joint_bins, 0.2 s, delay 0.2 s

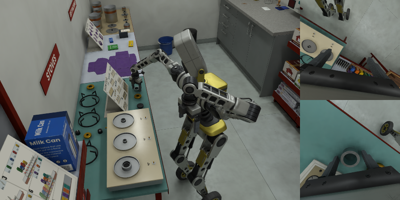R joints 73 99 -115 63 115 -55 -71, 176 -702 19, 0 0 -100, -43 90 0, 69. L joints 163 53 -125 94 -49 115 -143, 330 310 490, 0 0 -100, 0 100 0, 110. Torso joints 431. Base. Camera 832 1004 1285, -33 -72 -61, -89 46 -6

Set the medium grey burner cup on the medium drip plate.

128 128 128 128 128 128 130 68 128 128 128 128 128 128 128 255 128 128 128 128
